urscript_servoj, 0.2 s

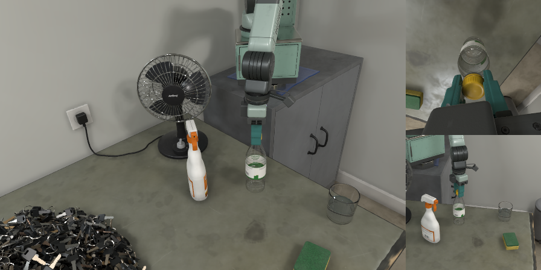R joints -4 57 -13 89 19 35 77, 538 -73 203, 1 0 -100, -100 9 -1, 31. Camera 1292 -132 716, -83 -11 -55, -8 99 -8
servoj([-0.0776, 0.9947, -0.2339, 1.5616, 0.3373, 0.6186, 1.3369])
rq_move(172)

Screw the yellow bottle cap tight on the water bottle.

rq_move(115)
